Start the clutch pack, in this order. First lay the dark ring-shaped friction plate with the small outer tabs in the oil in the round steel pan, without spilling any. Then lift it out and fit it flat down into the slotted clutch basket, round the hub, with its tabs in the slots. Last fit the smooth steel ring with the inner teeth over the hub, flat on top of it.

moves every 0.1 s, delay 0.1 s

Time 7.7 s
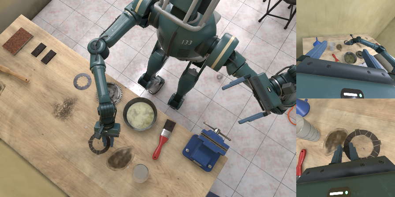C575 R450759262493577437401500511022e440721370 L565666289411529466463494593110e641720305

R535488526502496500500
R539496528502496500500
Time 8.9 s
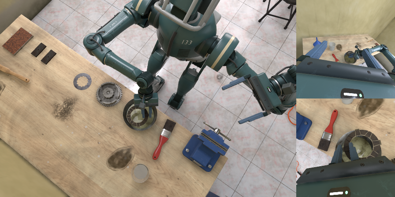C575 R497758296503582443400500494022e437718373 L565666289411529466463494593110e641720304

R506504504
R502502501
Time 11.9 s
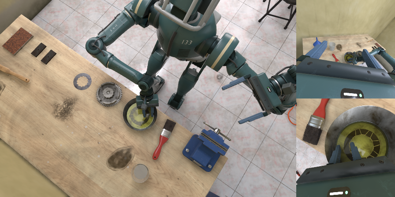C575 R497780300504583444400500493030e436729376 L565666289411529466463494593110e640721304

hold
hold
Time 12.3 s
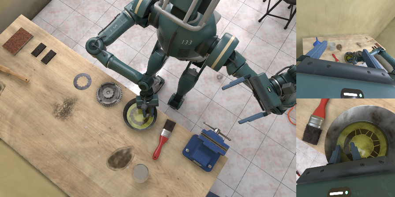C575 R497780300504583444400500493030e436730376 L565666289411529466463494593110e640721304

hold
hold
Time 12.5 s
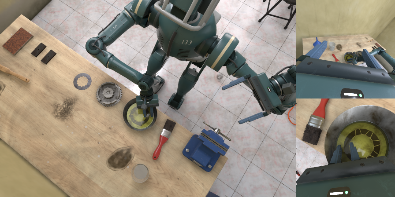C575 R497780300504583444400500493023e436730376 L565666289411529466463494593110e640721304

hold
hold
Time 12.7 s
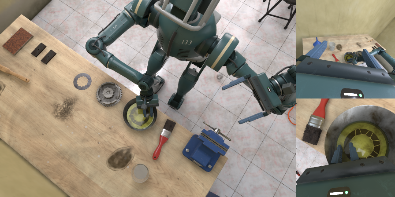C575 R497780300504583444400500493022e436730376 L565666289411529466463494593110e640721304

hold
R500498500
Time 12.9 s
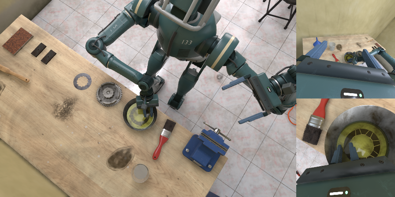C575 R497780300504583444400500493022e436730376 L565666289411529466463494593110e640721304

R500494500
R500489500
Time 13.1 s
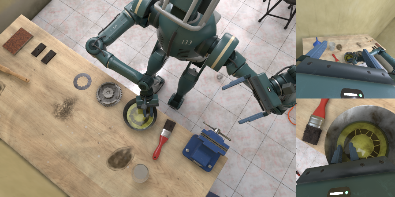C575 R497780300504583444400500493022e436729376 L565666289411529466463494593110e640721304

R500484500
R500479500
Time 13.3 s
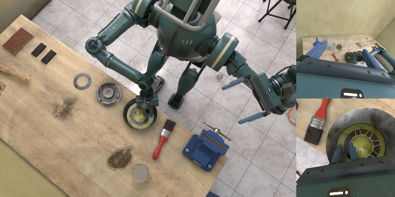C575 R497778300504583444400500493022e435728376 L565666289411529466463494593110e640721304

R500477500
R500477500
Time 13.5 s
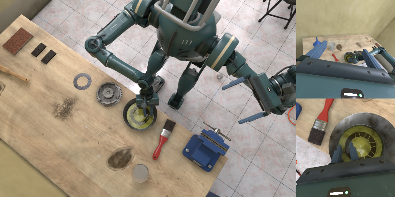C575 R497773300504583444400500493021e435726375 L565666289411529466463494593110e640721304

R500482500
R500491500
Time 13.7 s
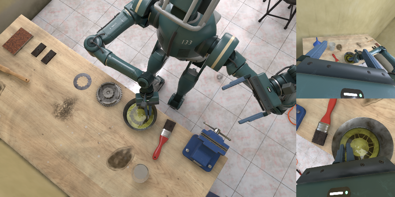C575 R497768300504583444400500493003e435724375 L565666289411529466463494593110e640721304

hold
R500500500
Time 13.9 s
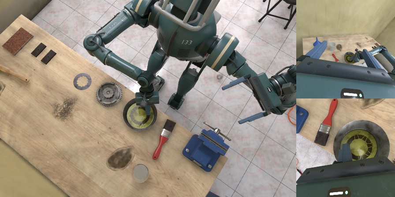C575 R498766300505583444400500493000e435722375 L565666289411529466463494593110e640721304

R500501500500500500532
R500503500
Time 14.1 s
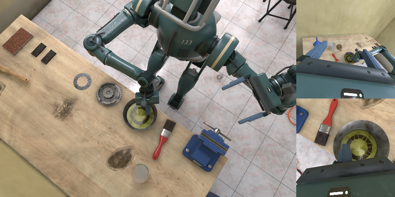C575 R497766300505583444400500493000e435722375 L565666289411529466463494593110e640721304

R500507500
R501510500
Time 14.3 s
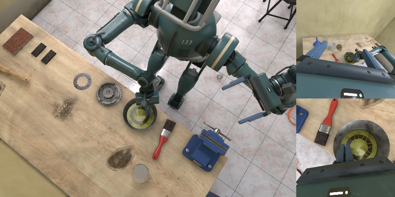C575 R498766300505583444400500493008e435723375 L565666289411529466463494593110e640721304

R501513500500501500500
R501516500
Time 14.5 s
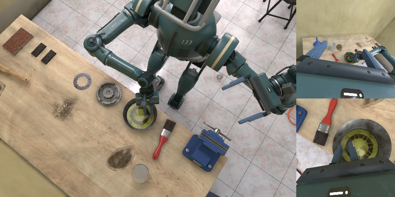C575 R498768300504583444400500493026e435724375 L565666289411529466463494593110e640721304

R501517500
R501515501
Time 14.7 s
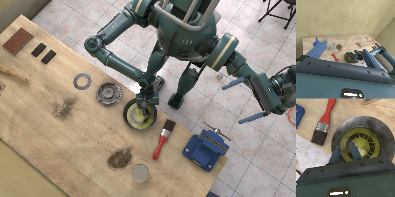C575 R498772300504583444400500493032e436726375 L565666289411529466463494593110e640721304

R501513501
R500511500
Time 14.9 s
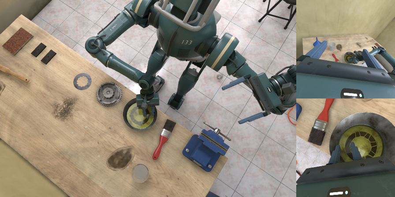C575 R498775300504583444400500493032e436728375 L565666289411529466463494593110e640721304

R500509500
R500508500
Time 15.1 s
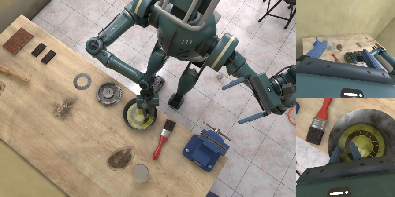C575 R498778300504583444400500493032e436729375 L565666289411529466463494593110e640721304

R500506500
R500504500
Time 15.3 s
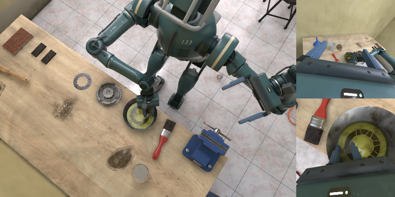C575 R498779300504583444400500493032e436730375 L565666289411529466463494593110e640720304

R500503500
hold
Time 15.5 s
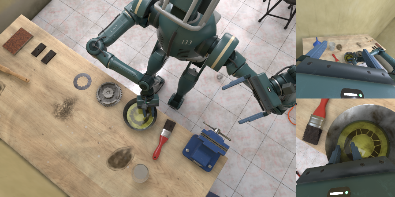C575 R498780300504583444400500493032e436731375 L565666289411529466463494593110e640720304

hold
R500501500
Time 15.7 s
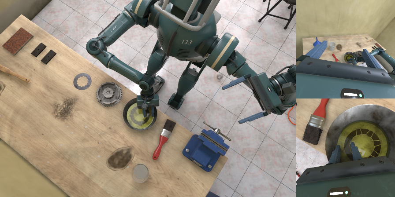C575 R498780300504583444400500493032e436731375 L566666289411529466463494593110e640721304

R500500500500500500468
hold
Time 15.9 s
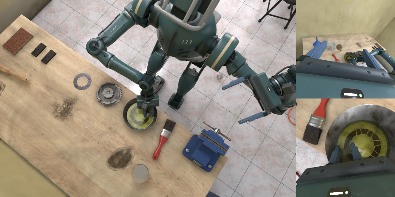C575 R498780300504583444400500493032e436731375 L566666289411529466463494593110e640721304

hold
hold
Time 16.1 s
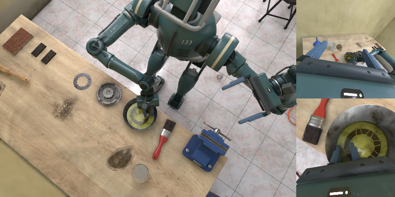C575 R498780300503583444400500493023e436731375 L565666289411529466463494593110e640721304

hold
hold
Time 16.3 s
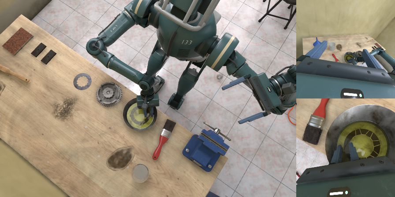C575 R498780300503583444400500493022e436731375 L565666289411529466463494593110e640721304

R500499500
R500497500
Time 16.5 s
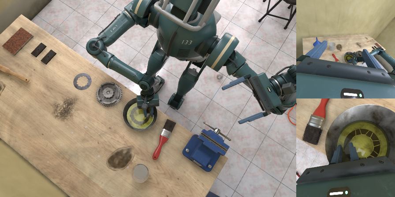C575 R498780300503583444400500493022e436731375 L565666289411529466463494593110e640721304

R500492500
R500488500
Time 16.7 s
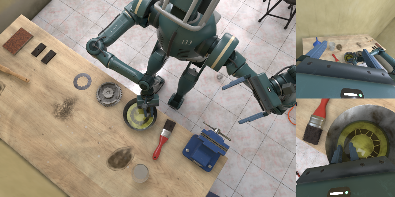C575 R498780300504583444400500493022e436731375 L565666289411529466463494593110e640721304

R500482500
R500477500
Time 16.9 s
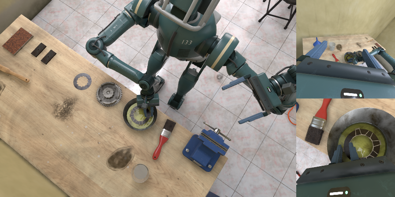C575 R498777300504583444400500493022e436729375 L565666289411529466463494593110e640720304

R500476500e498483499
R499478500
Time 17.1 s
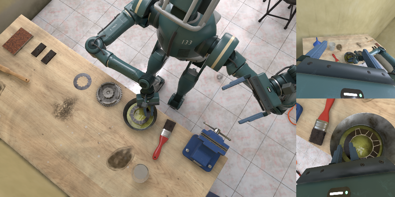C575 R498772300504583444400500493022e436727375 L565666289411529466463494593110e640720304

R499483500
R500488500
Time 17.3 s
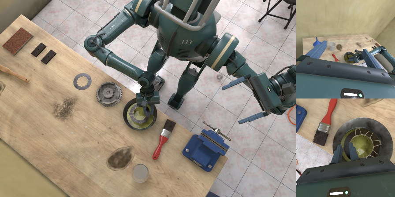C575 R498767300504583444400500493022e435723375 L565666289411529466463494593110e640721304

hold
hold
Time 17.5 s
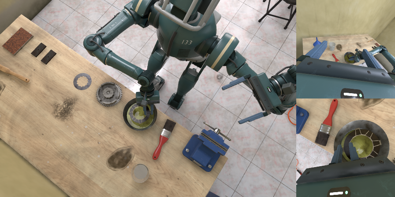C575 R498765300504583444400500493022e435722375 L565666289411529466463494593110e640721304

hold
R496500503500503500500
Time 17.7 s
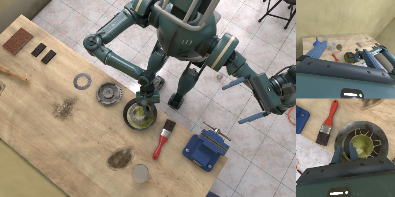C575 R498764300504583444400500493022e435722375 L565666289411529466463494593110e640721304

R492500508500505500500
R485501515500509500500
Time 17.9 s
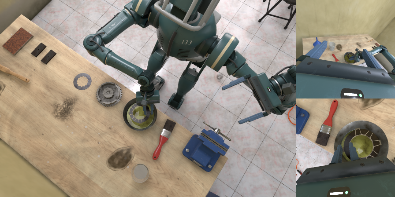C575 R497764301503583444400500495022e435722375 L565666289411529466463494593110e640721304

R479501521500512500500
R473502527500516501500
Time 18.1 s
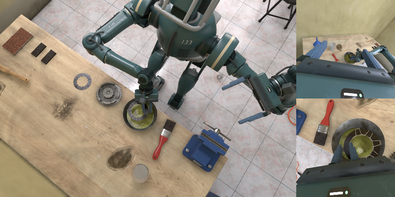C575 R495764304500583444400500501022e433722377 L566666289411529466463494593110e640721304

R470502530500518501500
R469502532501519500500
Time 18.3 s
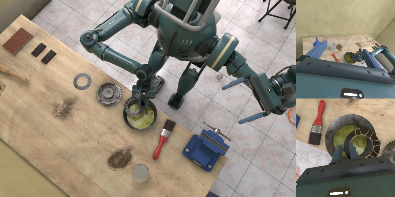C575 R489765309493583444401500512022e430722381 L565666289411529466463494593110e640721304

R468501532501519500500e486498523
R468501532500519500500e488497523
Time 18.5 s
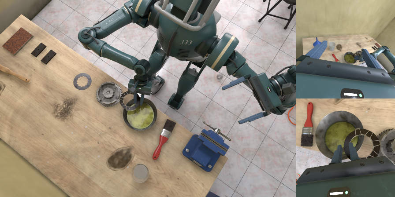C575 R483765316486583446403500525022e427723386 L565666289411529466463494593110e640721304

R469502532500519501500
R472502529501517501500
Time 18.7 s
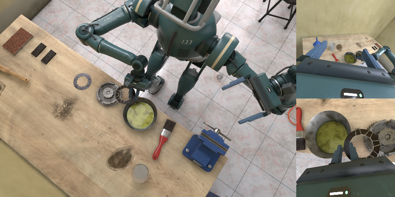C575 R476765323479583448408500539022e424722391 L565666289411529466463494593110e640721304

R476501525501514500500
R483501518500510500500
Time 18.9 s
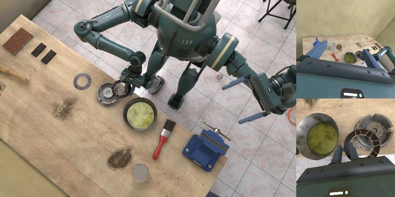C575 R470766329471583451413500550022e422722395 L565666289411529466463494593110e641721304

R489501512500507500500
hold
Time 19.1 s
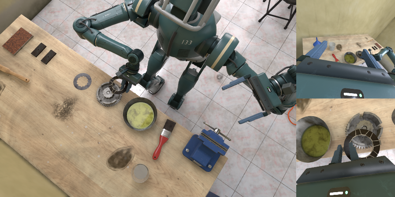C575 R466766333468583454418500557022e420723399 L565666289411529466463494593110e641720304

R499500501
R500500500
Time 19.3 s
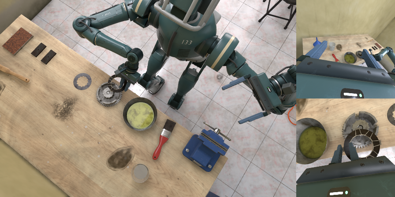C575 R464766335467583455420500559022e420723400 L565666289411529466463494593110e641720304

hold
hold
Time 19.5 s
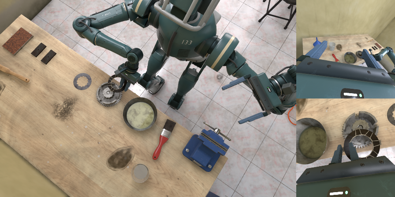C575 R464766335467583455420500559022e420723400 L565666289411529466463494593110e641720305

R498499498499500499500
R494498495497500497500
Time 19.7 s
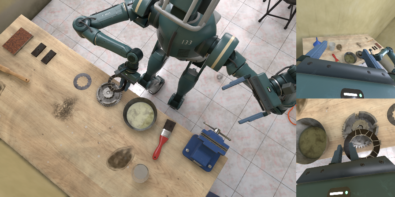C575 R464766335467583455420500559022e420723400 L565666289411529466463494593110e641720304

R489496491495500494500
R485495488494500491500
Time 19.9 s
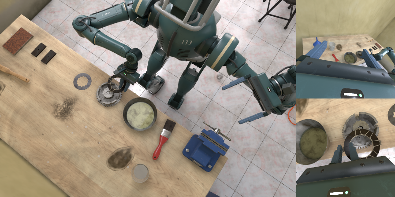C575 R463766334468583454420502559022e419723402 L566666289411529466463494593110e641720305

R481494485492500489500
R479493483490500488500e495501531
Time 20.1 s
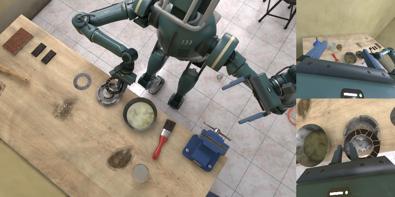C575 R460765331473582450420510559022e418724407 L565666289411529466463494593110e641720304

R481494485491501489500
R485496489493500491500
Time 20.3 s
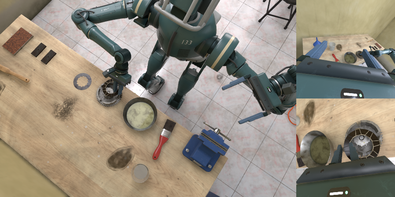C575 R455763328480581444421521558022e417724414 L565666289411529466463494593110e641721304

R490498493496500495500
R494500496498500497500
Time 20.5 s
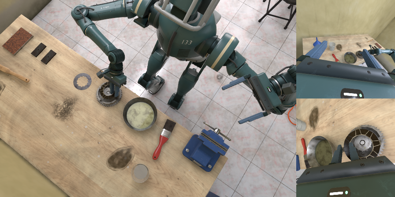C575 R452762325486579440423530557022e416725418 L565666289411529466463494593110e641721304

hold
hold
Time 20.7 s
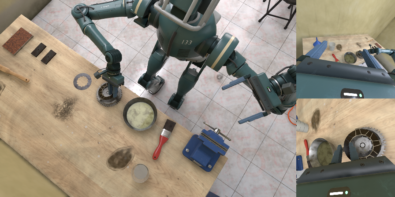C575 R451762324488578439424532557022e416725420 L565666289411529466463494593110e641721304

hold
R499504500
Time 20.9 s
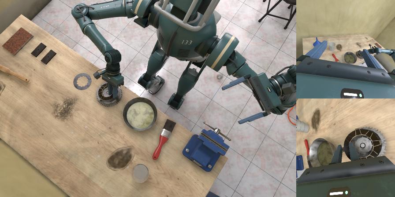C575 R450763324488578439424533557022e416725420 L565666289411529466463494593110e641720304

R499508499
R498508500
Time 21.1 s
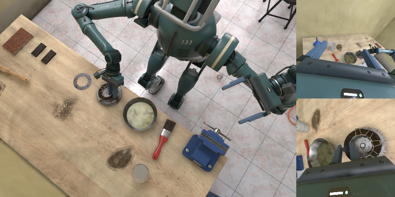C575 R450763324488578439424533556022e416725420 L565666289411529466463494593110e641720304

R498506502
R498505502
